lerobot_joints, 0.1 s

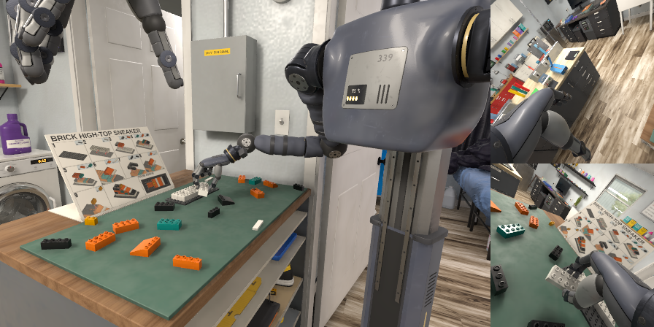R joints -46 10 52 119 55 -40 -17, 238 -549 74, 27 -11 -96, 86 -42 29, 28, tips 15 26 124, 24 69 125, 6 69 125, -10 43 56, -22 42 51. L joints 88 21 -65 91 54 -98 60, 606 53 398, 0 0 -100, -100 0 0, 96, tips 15 12 123, 21 -106 124, 4 -106 125, -13 -107 122, -28 -104 102. Torso joints 827. Base. Camera 651 352 371, -54 -82 -21, -84 54 2
{"right_j1.pos": -45.6, "right_j2.pos": 10.4, "right_j3.pos": 52.5, "right_j4.pos": 118.6, "right_j5.pos": 54.8, "right_j6.pos": -39.8, "right_j7.pos": -17.1, "right_grip.pos": 29, "right_thumb_x.pos": 15.4, "right_thumb_y.pos": 26.2, "right_thumb_z.pos": 124.4, "right_index_x.pos": 23.8, "right_index_y.pos": 68.7, "right_index_z.pos": 125.2, "right_middle_x.pos": 6.1, "right_middle_y.pos": 68.7, "right_middle_z.pos": 125.0, "right_ring_x.pos": -9.9, "right_ring_y.pos": 42.8, "right_ring_z.pos": 55.9, "right_little_x.pos": -21.7, "right_little_y.pos": 41.7, "right_little_z.pos": 50.6, "left_j1.pos": 88.3, "left_j2.pos": 21.1, "left_j3.pos": -65.3, "left_j4.pos": 91.3, "left_j5.pos": 54.1, "left_j6.pos": -97.7, "left_j7.pos": 59.7, "left_grip.pos": 100, "left_thumb_x.pos": 15.1, "left_thumb_y.pos": 12.0, "left_thumb_z.pos": 123.1, "left_index_x.pos": 21.1, "left_index_y.pos": -105.7, "left_index_z.pos": 124.2, "left_middle_x.pos": 4.0, "left_middle_y.pos": -106.2, "left_middle_z.pos": 125.3, "left_ring_x.pos": -12.5, "left_ring_y.pos": -106.9, "left_ring_z.pos": 121.5, "left_little_x.pos": -28.1, "left_little_y.pos": -104.4, "left_little_z.pos": 102.2, "t1.pos": 827.5, "forward.pos": 0.0, "left.pos": 0.0, "turn_left.pos": 0.0}

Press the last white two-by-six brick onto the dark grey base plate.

{"right_j1.pos": -38.3, "right_j2.pos": 3.9, "right_j3.pos": 58.7, "right_j4.pos": 116.5, "right_j5.pos": 41.8, "right_j6.pos": -39.0, "right_j7.pos": -7.9, "right_grip.pos": 13, "right_thumb_x.pos": 16.3, "right_thumb_y.pos": 34.3, "right_thumb_z.pos": 122.4, "right_index_x.pos": 23.5, "right_index_y.pos": 64.6, "right_index_z.pos": 124.3, "right_middle_x.pos": 5.7, "right_middle_y.pos": 64.7, "right_middle_z.pos": 123.4, "right_ring_x.pos": -10.1, "right_ring_y.pos": 43.4, "right_ring_z.pos": 55.7, "right_little_x.pos": -21.3, "right_little_y.pos": 41.7, "right_little_z.pos": 50.5, "left_j1.pos": 88.3, "left_j2.pos": 21.0, "left_j3.pos": -65.3, "left_j4.pos": 91.2, "left_j5.pos": 54.1, "left_j6.pos": -97.7, "left_j7.pos": 59.7, "left_grip.pos": 100, "left_thumb_x.pos": 15.1, "left_thumb_y.pos": 12.0, "left_thumb_z.pos": 123.1, "left_index_x.pos": 21.1, "left_index_y.pos": -105.7, "left_index_z.pos": 124.2, "left_middle_x.pos": 4.0, "left_middle_y.pos": -106.2, "left_middle_z.pos": 125.3, "left_ring_x.pos": -12.5, "left_ring_y.pos": -106.9, "left_ring_z.pos": 121.5, "left_little_x.pos": -28.1, "left_little_y.pos": -104.4, "left_little_z.pos": 102.2, "t1.pos": 827.6, "forward.pos": -0.2, "left.pos": 0.0, "turn_left.pos": 0.0}
